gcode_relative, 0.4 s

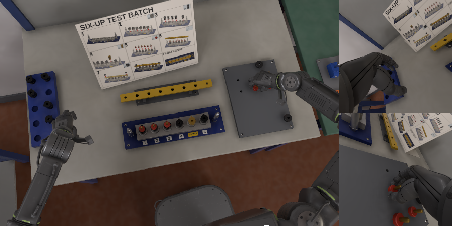R 528 -366 12, -1 0 -100, 74 67 -1, 14, tips 13 27 104, 19 53 105, 4 54 105, -9 34 53, -18 33 48. L 542 330 184, 0 0 -100, -100 0 0, 52, tips 12 -7 104, 20 -72 105, 5 -72 105, -8 -34 55, -18 -33 50. Base. Camera 246 88 1170, 24 -7 -97, -30 -95 0

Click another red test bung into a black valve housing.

T1 G91 G1 X-0.1 Y0.9 Z39.8 A0.0 B0.0 C0.0 S0.0
T1 M100 (thumb) 0.2 1.1 -0.3
T1 M100 (index) -0.2 -1.3 -0.6
T1 M100 (middle) 0.1 -1.0 -0.6
T1 M100 (ring) 0.0 -0.2 -2.7
T1 M100 (little) 0.2 0.1 -3.1
T2 G91 G1 X0.4 Y-0.2 Z-0.2 A0.0 B0.0 C0.0 S52.4
